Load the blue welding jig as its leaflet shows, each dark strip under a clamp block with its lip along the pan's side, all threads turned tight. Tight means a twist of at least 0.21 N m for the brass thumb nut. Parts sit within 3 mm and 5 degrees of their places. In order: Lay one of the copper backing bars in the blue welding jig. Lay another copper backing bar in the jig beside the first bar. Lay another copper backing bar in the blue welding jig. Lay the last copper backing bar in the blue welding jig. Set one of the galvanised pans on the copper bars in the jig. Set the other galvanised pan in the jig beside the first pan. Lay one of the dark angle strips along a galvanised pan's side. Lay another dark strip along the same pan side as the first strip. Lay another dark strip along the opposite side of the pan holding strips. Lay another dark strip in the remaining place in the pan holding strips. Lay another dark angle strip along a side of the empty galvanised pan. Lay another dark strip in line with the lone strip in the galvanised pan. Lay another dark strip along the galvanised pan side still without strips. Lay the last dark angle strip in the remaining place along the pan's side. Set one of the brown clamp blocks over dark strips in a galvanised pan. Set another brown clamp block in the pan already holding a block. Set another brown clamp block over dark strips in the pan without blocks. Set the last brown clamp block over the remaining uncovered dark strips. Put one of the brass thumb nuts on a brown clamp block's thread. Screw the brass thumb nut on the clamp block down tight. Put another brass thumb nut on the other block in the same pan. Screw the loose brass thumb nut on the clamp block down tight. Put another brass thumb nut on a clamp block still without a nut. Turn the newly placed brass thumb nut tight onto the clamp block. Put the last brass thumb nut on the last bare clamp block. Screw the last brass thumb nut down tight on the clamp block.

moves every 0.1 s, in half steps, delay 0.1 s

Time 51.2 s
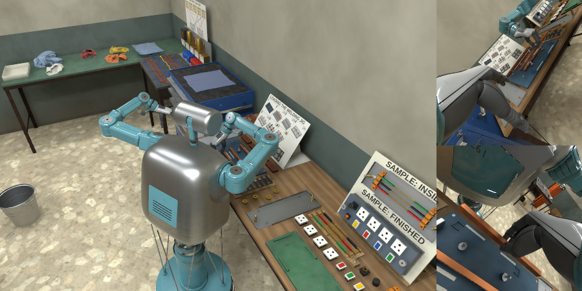C535 R489781617504600503409505458005t516535624i522556625m503556625e550735574 L417756671525597499403526504096t515512623i521394624m504394625e345723615

R502554498e501528496
R500526498e502514498
Re502504500
hold
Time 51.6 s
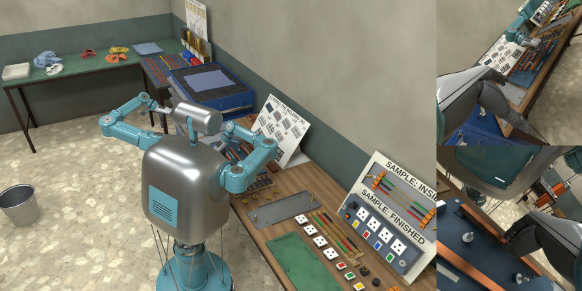C535 R489791617504600503409505458005t516535624i522556625m503556625e550739573 L417756671526597499403526504096t515512623i521394624m504394625e345723615

hold
hold
R500504500501498496500
R500510498501498492500
